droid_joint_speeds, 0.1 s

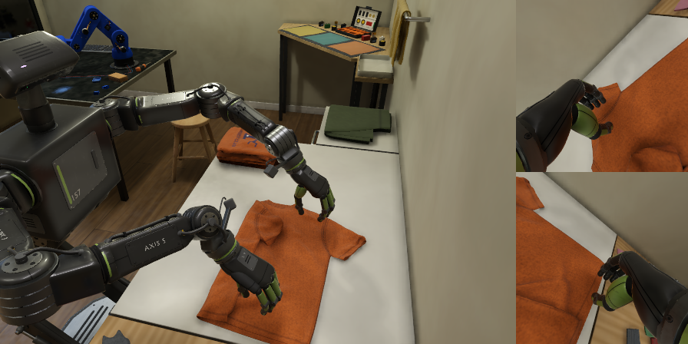R joints 99 35 -102 92 63 -66 68, 598 -148 94, 0 -1 -100, 100 -5 0, 35, tips 15 22 124, 21 72 125, 4 72 125, -13 73 122, -28 75 109. L joints 97 27 -101 66 79 -54 36, 673 145 101, -1 0 -100, -99 17 1, 40, tips 15 -19 125, 21 -74 125, 4 -74 126, -13 -75 121, -28 -77 110. Torso joints 328. Base. Camera 748 -657 776, -22 80 -56, 97 26 -2

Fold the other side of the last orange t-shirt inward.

[0.00, -0.01, 0.00, -0.01, 0.00, 0.00, -0.01, 0.63, 0.000, 0.000, 0.000, 0.000, 0.000, 0.000, 0.000, 0.000, 0.000, 0.000, 0.000, 0.000, 0.000, 0.000, 0.000, -0.01, -0.01, 0.00, -0.02, 0.01, 0.00, -0.01, 0.59, 0.000, 0.000, 0.000, 0.000, 0.000, 0.000, 0.000, 0.000, 0.000, 0.000, 0.000, 0.000, 0.000, 0.000, 0.000, 0.000, 0.048, 0.000, 0.00]
